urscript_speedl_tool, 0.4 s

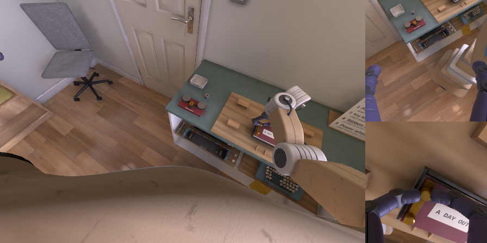R 415 616 301, 0 100 1, 100 0 -8, 11, tips 0 -15 129, 0 13 130. L -300 144 143, 56 76 32, 48 2 -88, 126, tips 0 75 146, 0 -74 147. Base. Head 8 62. Camera 668, 0 89 46, 100 0 0

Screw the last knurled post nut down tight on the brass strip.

speedl(in_tool([-0.002, 0.001, 0.001, 0.00, -0.02, 2.22]), a=5) # right
rq_move(255) # right
set_thumb([0.000, 0.000, 0.000]) # right
set_index([0.000, 0.000, 0.000]) # right
speedl(in_tool([-0.001, -0.002, 0.000, 0.00, 0.00, 0.00]), a=5) # left
rq_move(0) # left
set_thumb([0.000, 0.000, 0.000]) # left
set_index([0.000, 0.000, 0.000]) # left
set_base([0.000, 0.000, 0.000])
set_head([0.00, 0.00])
